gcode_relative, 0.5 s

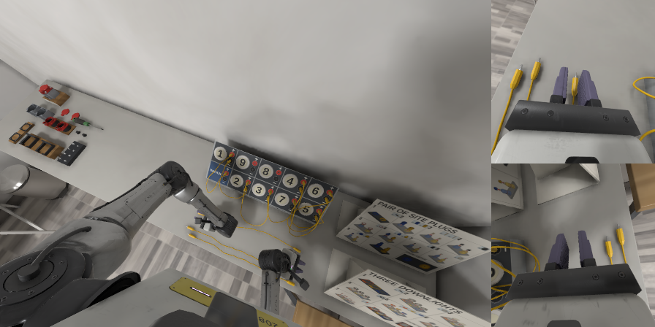R 155 -239 96, 6 -77 -64, -98 6 -17, 20. L 193 250 50, -2 88 -47, 100 2 0, 20. Base. Head 20 69. Camera 212 19 914, 34 12 -93, 34 -94 0

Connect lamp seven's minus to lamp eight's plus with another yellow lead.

T1 G91 G1 X27.1 Y2.7 Z-34.9 A-10.4 B8.9 C1.1 S19.8
T2 G91 G1 X0.7 Y1.1 Z-1.8 A0.2 B0.0 C0.2 S20.0
